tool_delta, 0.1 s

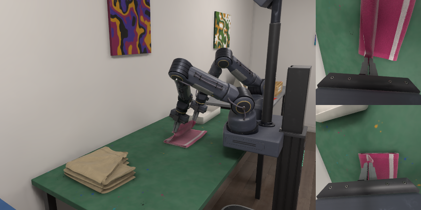R 247 517 1649, -25 95 17, 78 30 -54, 3. L 97 517 1430, -25 95 17, 79 31 -54, 3. Base. Camera 1416, 0 24 97, 100 2 0

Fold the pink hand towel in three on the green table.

R502515507510500500501 L500516507510499500501 B500500500
